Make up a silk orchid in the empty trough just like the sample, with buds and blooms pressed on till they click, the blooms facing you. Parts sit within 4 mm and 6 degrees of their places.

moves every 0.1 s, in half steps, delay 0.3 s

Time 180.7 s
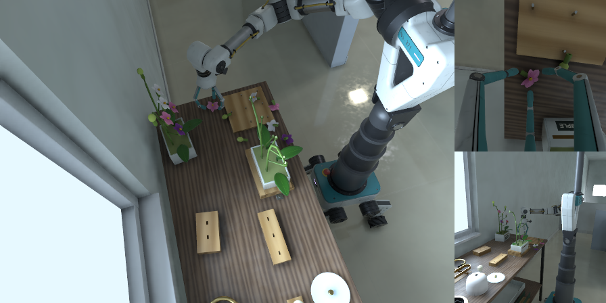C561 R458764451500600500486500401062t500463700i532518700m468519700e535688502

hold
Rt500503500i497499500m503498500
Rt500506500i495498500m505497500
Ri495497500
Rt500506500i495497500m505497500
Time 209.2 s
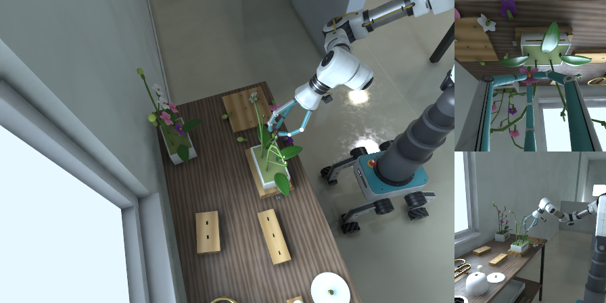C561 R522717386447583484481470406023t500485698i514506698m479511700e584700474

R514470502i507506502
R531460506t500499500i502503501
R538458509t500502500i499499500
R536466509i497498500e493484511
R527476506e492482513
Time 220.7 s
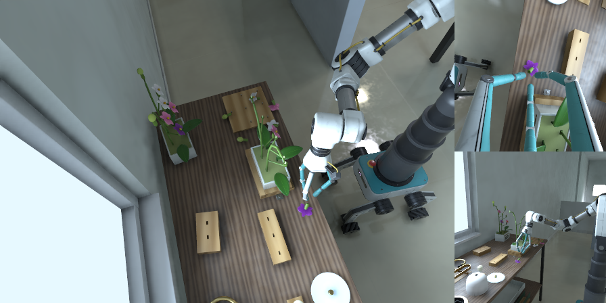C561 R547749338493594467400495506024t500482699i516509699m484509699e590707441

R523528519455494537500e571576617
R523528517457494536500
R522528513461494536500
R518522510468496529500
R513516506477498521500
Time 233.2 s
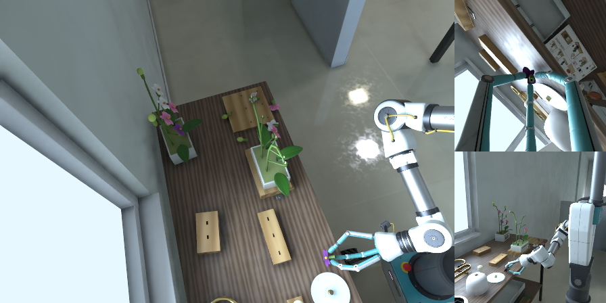C561 R562760288420560491534533412023t500482700i515509699m484509699e613702382

R547464503
R537472503
R524482501
hold
hold
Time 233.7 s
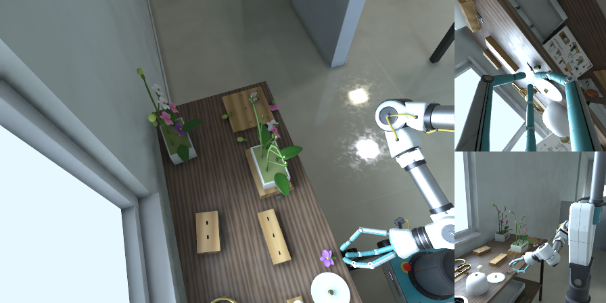C561 R571753289420560491535533412023t500482700i515509699m484509699e614703383

hold
R488496498503500477500t500497500i503502500m498501500
R473494496504500457500t500491500i508505500m493504500
R463492493506498441500t500486500i512507500m488507500
R463494493505498437500t500484500i514508500m486509500e451428509
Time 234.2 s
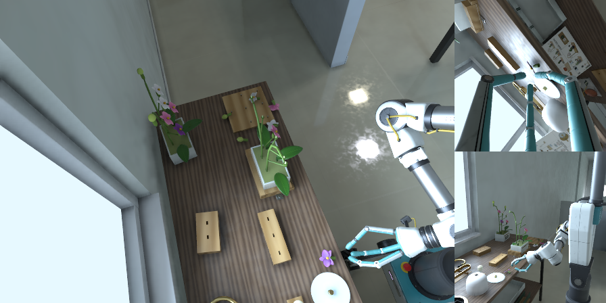C561 R574751290420560491534533412023t500482700i515509699m484509699e614704383

R463492493505498435500
R463494495505498435500
R463494493505498433500m498501500
R463496493505498433500
R463496493505498433500
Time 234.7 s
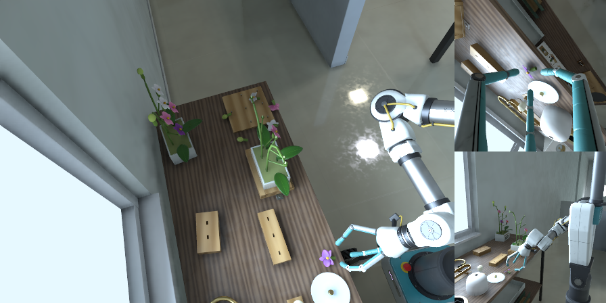C561 R568753289448585494545522414059t500464700i531518699m469518699e606693384

R462498491505498433500
R462498491505498433500
R462500491505498433500
R462502491505498435500
R462504491505498437500
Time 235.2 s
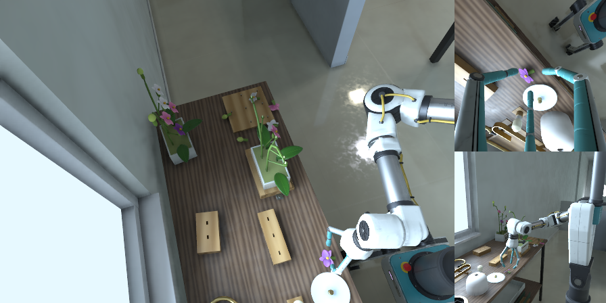C561 R562754289493600497552501415062t500463700i532519699m468519699e596682378

R467504493504498443500
R473504494503500451500e466486400
R481502497503500463500e472480417
R488500498503500475500e479480434
R494498499502500486500e488488459
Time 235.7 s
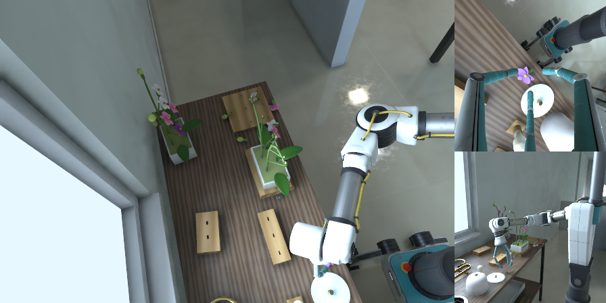C561 R557754288540592501549480415062t500463700i532519699m468519699e586680358

hold
hold
R502498500
hold
hold
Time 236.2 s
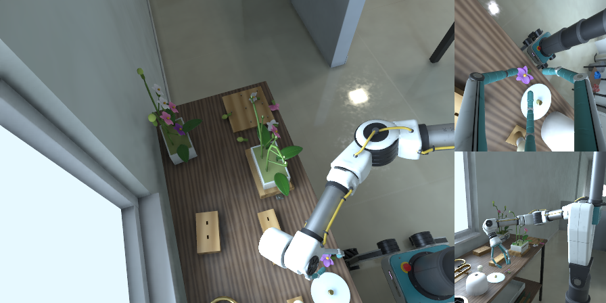C561 R555754287557582502544472415062t500463700i532519699m468519699e582676346

hold
hold
hold
hold
hold
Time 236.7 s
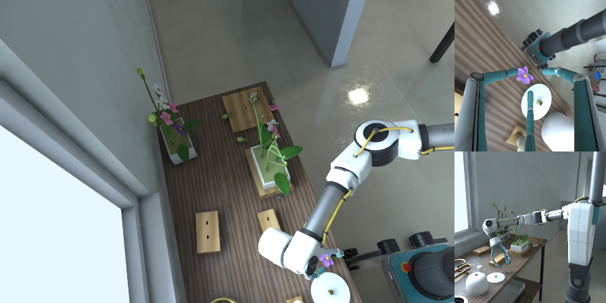C561 R555754287557582502544472415062t500463700i532519699m468519699e582676346

R500508500
R498518500500498502500
R504528501
R514532500
R522534501
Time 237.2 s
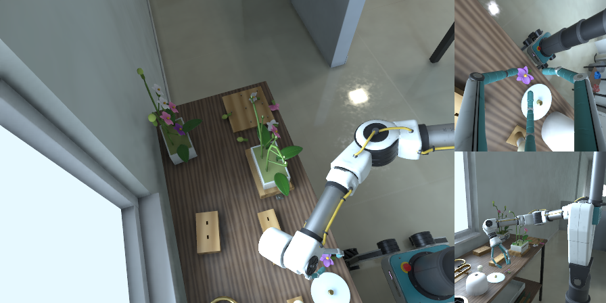C561 R554754287557582502544472415062t500463700i532519699m468519699e582677346

R524530501
R518522499
R514516498
hold
hold
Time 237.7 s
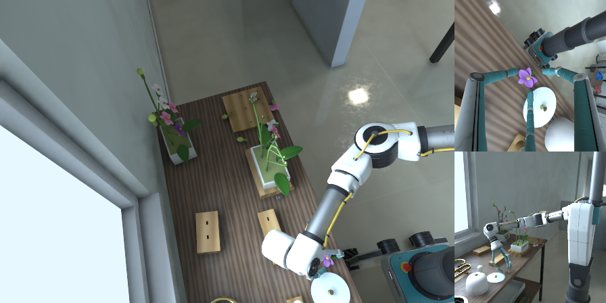C561 R557761288556583503545472415062t500463700i532519699m468519699e583680346

hold
R502498500t500503500i498499500m502498500
Rt500505500i496498500m504497500
Rt500505500
Rt500505500i496498500m504498500
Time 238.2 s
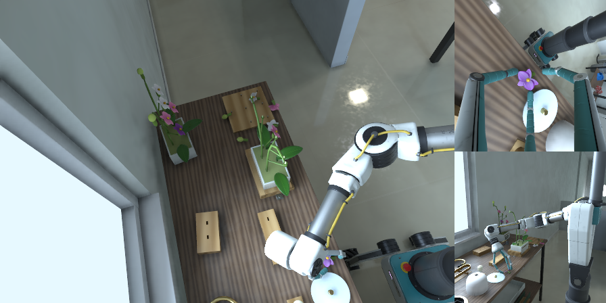C561 R558764288556583503545472415062t500463700i532519699m468519699e584681346

Rt500501500i496498500m501500500
Ri496498500m499500500
Rt500499500i496498500m499499500
Ri496498500
Ri496498500
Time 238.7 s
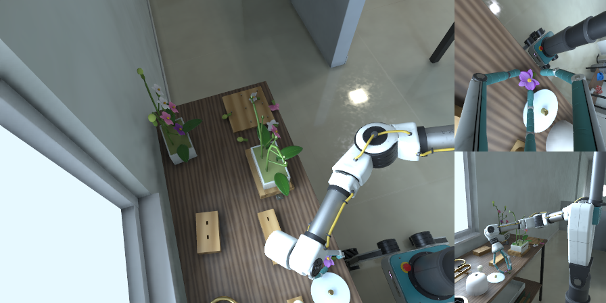C561 R558764288556583503545472415052t500468700i527516699m471518700e584681347

Ri496498500
Ri496497500
Rt500502500i499499500m502499500
R502494500t500503499i498499499m503499499
R500472498
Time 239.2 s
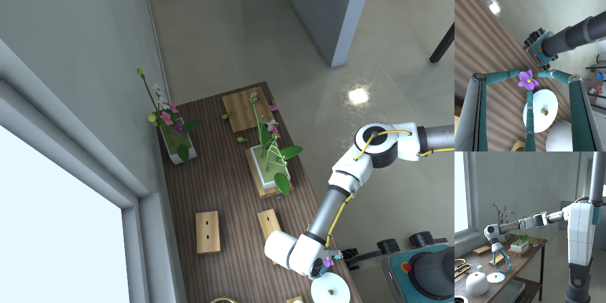C561 R558764288556583503545472415050t500467700i522513699m470517700e584681347

R496446499m503498499
R494434499e491468507
R496440499e489462506
R498460498e490470501
Re494484499
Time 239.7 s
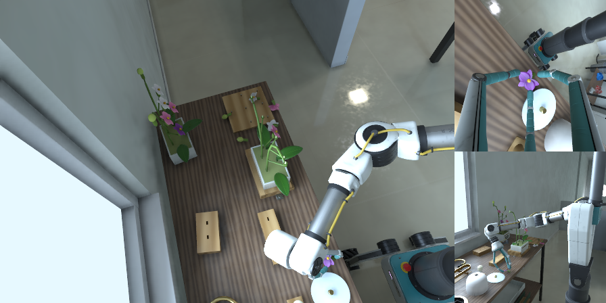C561 R558760288556583503545472415048t500468699i521513699m470517699e583680347

hold
hold
hold
hold
B495495500
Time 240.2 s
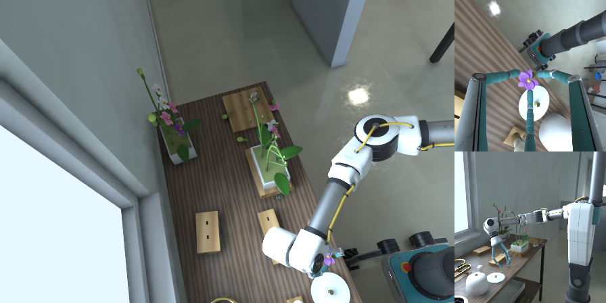C561 R557753288556583503545472415048t500468699i521513699m470517699e582675348

B486485500
B476474500
B468465500
Ri497498500m503500500 B462459500
B460456501
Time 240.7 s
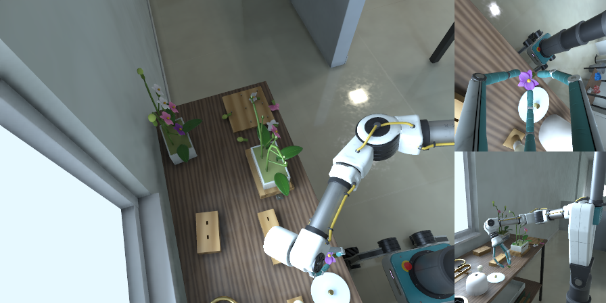C561 R558753289556583503545473415048t500468699i521513699m470517699e584675352

B460457501
Ri498499499m502499500 B462461500
B467467500
B475475500
B485484500
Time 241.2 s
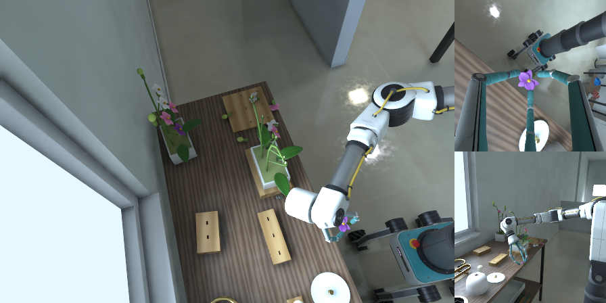C561 R574753316556583503545472415047t500468699i521512700m471517699e599675377

hold
hold
Ri497499499
hold
hold
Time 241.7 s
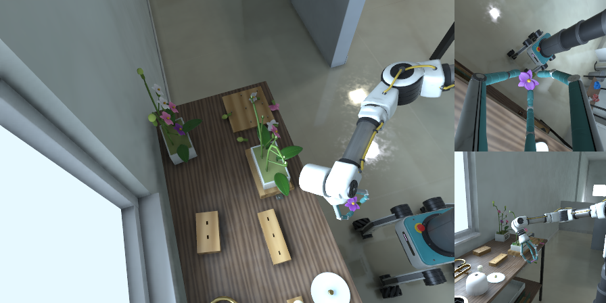C561 R584753330556583502545472415048t500468699i521513699m471517700e608675390

Ri498499500
hold
hold
Ri497499499
hold
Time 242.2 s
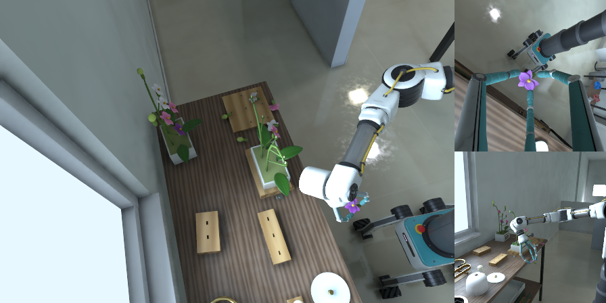C561 R583753329556583503545472415047t500468699i521513699m471517700e608675390

hold
R480470513493498521500
R458442528488496542500i498499500
R439420541484494559500
R437416543483492565500
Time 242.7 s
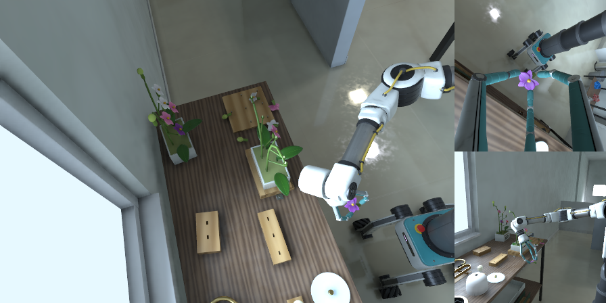C561 R583753330556583503545472415047t500468699i521513699m471517700e608675390

R435418542483492565500t500501500
R435418540483490565500i497498499
R435420542485490565500
R435420542487490566500
R435422542489492566500i498499499e553480587
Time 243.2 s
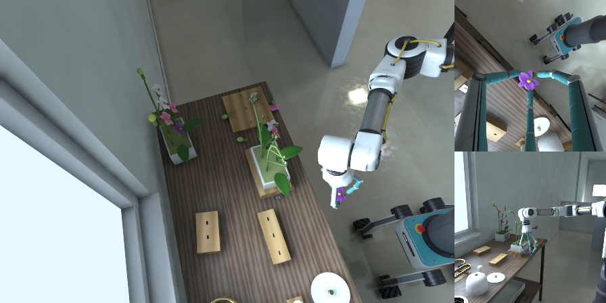C561 R569740336521598495558483420048t500468699i521513699m471517700e613667411

R435424542491492568500m503498499e554484579
R435426540491492568500
R435426538493492568500
R437432537495494565500m502499500
R440440535497494561500
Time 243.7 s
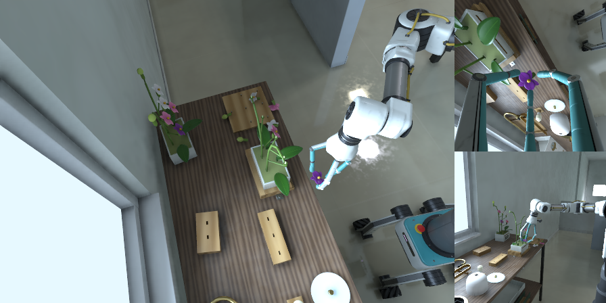C561 R551724345474596486565507425047t500468699i521513699m471517700e623662430

R450456529497496553500
R461474524498496543500
R476494514498498529500i498499500
R487508508499498518500
R494514503
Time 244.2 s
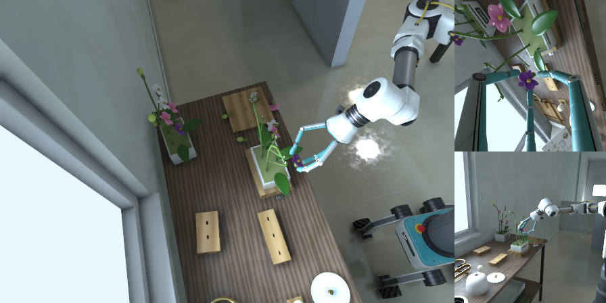C561 R534709353433572480559535427047t500468699i521513699m471517700e635664443

R498514500
hold
R502504498
hold
hold
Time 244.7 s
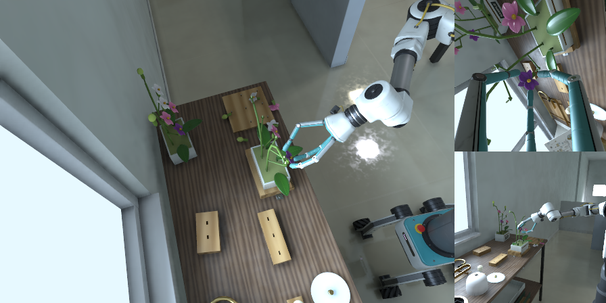C561 R531710355426564479556540427048t500468699i521513699m471517700e637666444

hold
hold
hold
hold
hold
